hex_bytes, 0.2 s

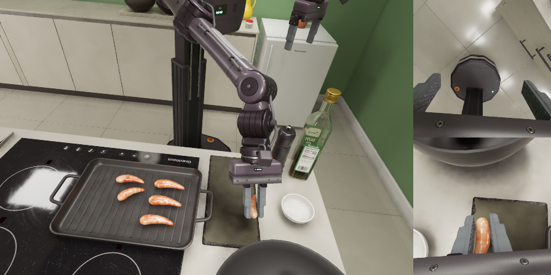R 141 498 324, 5 82 -57, -100 0 -10, 20. L 314 260 795, 0 100 0, -77 0 -64, 110. Camera 567, 4 65 76, 100 -6 0

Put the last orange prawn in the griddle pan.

80F84E7EA7F17FF816D68800801800800800800000
